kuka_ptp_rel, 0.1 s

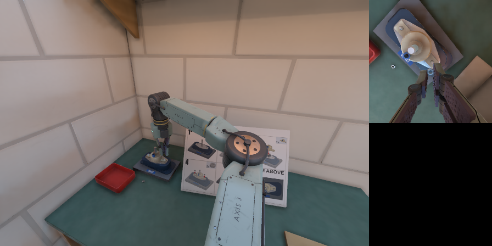R joints 34 107 -84 80 -74 98 24, 796 76 127, 0 0 -100, 39 -92 0, 9. Torso joints 603. Base. Camera 248 -3 544, 90 -3 -44, -4 -100 0

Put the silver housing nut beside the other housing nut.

PTP_REL {A1 1.50, A2 -0.37, A3 0.15, A4 4.37, A5 0.17, A6 -1.11, A7 2.72}
GRIP(5.7)
